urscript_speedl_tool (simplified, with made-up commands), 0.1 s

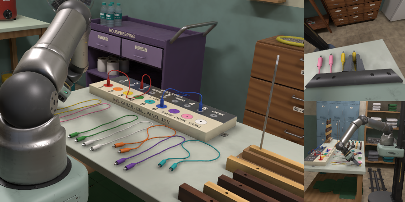R -378 558 1240, -55 68 -49, -66 1 76, 11. Camera 573, 2 37 93, 100 -6 0

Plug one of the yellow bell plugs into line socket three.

speedl(in_tool([0.052, 0.003, -0.060, 0.05, -0.09, -0.07]), a=5)
rq_move(254)
